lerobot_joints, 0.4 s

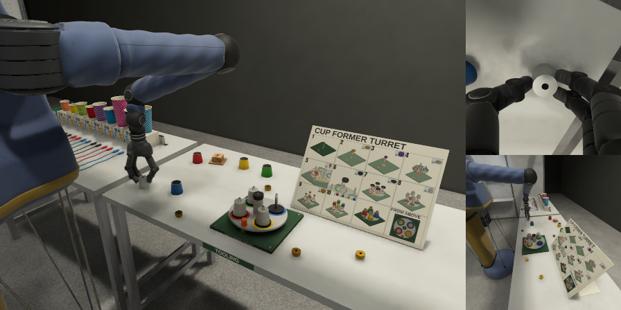R joints 87 9 -115 107 -66 -11 81, 572 101 48, 0 1 -100, -28 96 1, 30, tips 0 -27 176, 15 27 178, -15 25 178. Torso joints 843. Base. Camera -248 -944 710, 75 53 -40, 57 -82 -2
{"j1.pos": 86.5, "j2.pos": 8.7, "j3.pos": -114.8, "j4.pos": 107.5, "j5.pos": -66.4, "j6.pos": -10.8, "j7.pos": 81.0, "grip.pos": 20, "thumb_x.pos": 0.0, "thumb_y.pos": -26.6, "thumb_z.pos": 176.2, "index_x.pos": 15.2, "index_y.pos": 26.8, "index_z.pos": 177.7, "middle_x.pos": -15.2, "middle_y.pos": 25.5, "middle_z.pos": 177.8, "t1.pos": 842.9, "forward.pos": 0.0, "left.pos": 0.0, "turn_left.pos": 0.0}

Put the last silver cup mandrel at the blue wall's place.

{"j1.pos": 89.5, "j2.pos": 13.8, "j3.pos": -113.8, "j4.pos": 112.3, "j5.pos": -67.7, "j6.pos": -9.6, "j7.pos": 82.4, "grip.pos": 10, "thumb_x.pos": 0.0, "thumb_y.pos": -16.0, "thumb_z.pos": 172.8, "index_x.pos": 15.2, "index_y.pos": 18.2, "index_z.pos": 175.6, "middle_x.pos": -15.2, "middle_y.pos": 17.0, "middle_z.pos": 175.6, "t1.pos": 840.1, "forward.pos": 0.0, "left.pos": 0.0, "turn_left.pos": 0.0}
